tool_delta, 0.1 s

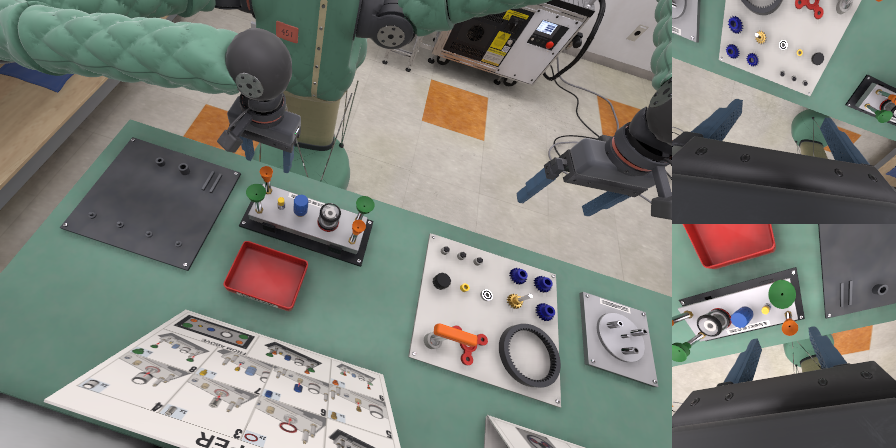R -65 510 383, 0 100 0, -96 0 29, 67. L 433 405 266, 0 100 0, -99 0 14, 110. Base. Camera 678, 12 89 44, 99 -13 0

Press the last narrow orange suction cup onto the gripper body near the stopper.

R509475464500500500522 L501500500500500500500
